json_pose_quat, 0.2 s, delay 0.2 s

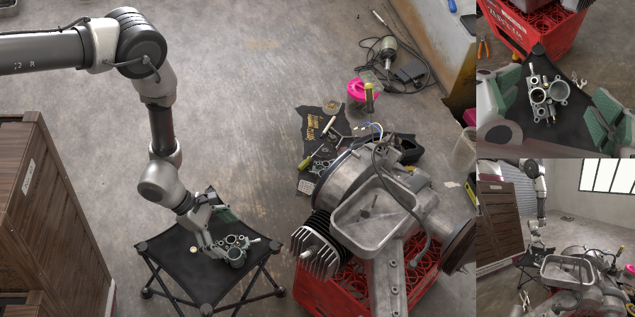R 388 -591 378, -18 -65 -73, -96 29 -3, 98. Camera -320 -636 1564, 63 1 -77, 0 -100 -1
{"arm": {"position": [0.388, -0.591, 0.378], "rotation": [0.284, 0.549, -0.752, 0.227], "gripper": 0.098}}

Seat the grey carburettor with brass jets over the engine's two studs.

{"arm": {"position": [0.394, -0.587, 0.371], "rotation": [0.314, 0.533, -0.748, 0.241]}}
